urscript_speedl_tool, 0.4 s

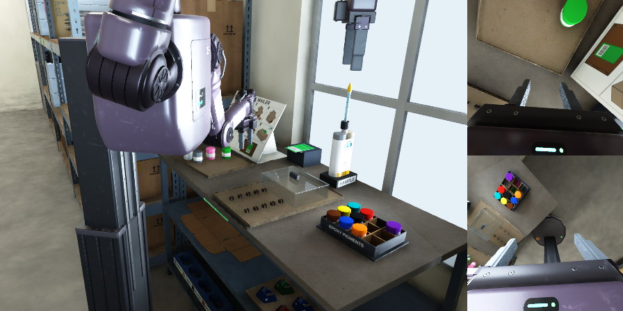R 243 67 745, 0 100 0, -16 0 -99, 110. L 60 491 1471, 1 100 -1, 56 0 83, 56. Base. Camera 608, 1 35 94, 100 -1 0

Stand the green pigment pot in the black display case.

speedl(in_tool([0.000, 0.000, 0.000, 0.00, 0.00, 0.00]), a=5) # right
rq_move(0) # right
speedl(in_tool([0.229, 0.078, 0.008, 0.01, 0.01, -0.43]), a=5) # left
rq_move(126) # left
set_base([0.000, 0.000, 0.000])
